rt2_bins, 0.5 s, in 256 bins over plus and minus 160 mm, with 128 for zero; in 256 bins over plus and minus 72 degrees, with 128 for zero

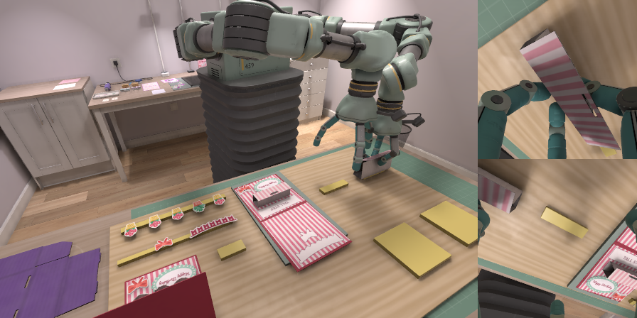R 493 26 127, 0 -7 -100, -6 -100 7, 142, tips 0 -80 147, 70 40 147, -70 40 146. L 497 154 62, 0 0 -100, 100 -7 0, 21, tips 0 26 146, 13 -8 145, -13 -8 146. Base. Camera 850 -472 459, -76 37 -53, 47 88 -6

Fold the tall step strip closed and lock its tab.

0 132 128 115 128 128 128 0 128 128 128 128 128 128 128 128 128 127 128 129 128 128 128 175 128 133 128 138 121 128 117 122 129 128 128 128
